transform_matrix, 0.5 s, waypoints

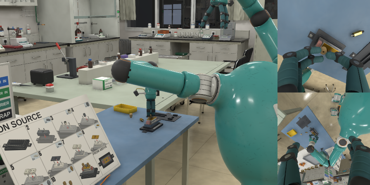R 283 64 507, -3 26 -97, -99 -14 -1, 126, tips 0 -75 146, 12 74 147, -12 74 147. L 382 335 69, 0 0 -100, 93 -36 0, 6, tips 0 13 129, 12 -14 131, -12 -7 129. Base. Camera -1019 911 567, 91 -33 -24, -35 -94 -1
right matrix: 0.143 -0.989 -0.028 0.283 -0.955 -0.145 0.257 0.064 -0.259 -0.010 -0.966 0.507; gripper: 0.126; thumb: 0.000 -0.075 0.146; index: 0.012 0.074 0.147; middle: -0.012 0.074 0.147
left matrix: 0.363 0.932 0.002 0.382 0.932 -0.363 -0.001 0.335 0.000 0.002 -1.000 0.069; gripper: 0.006; thumb: 0.000 0.013 0.129; index: 0.012 -0.014 0.131; middle: -0.012 -0.007 0.129
base: 0.000 0.000 0.000

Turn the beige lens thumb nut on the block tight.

left matrix: 0.994 0.111 0.000 0.378 0.111 -0.994 -0.001 0.338 0.000 0.001 -1.000 0.068; gripper: 0.000; thumb: 0.000 0.008 0.127; index: 0.012 -0.007 0.128
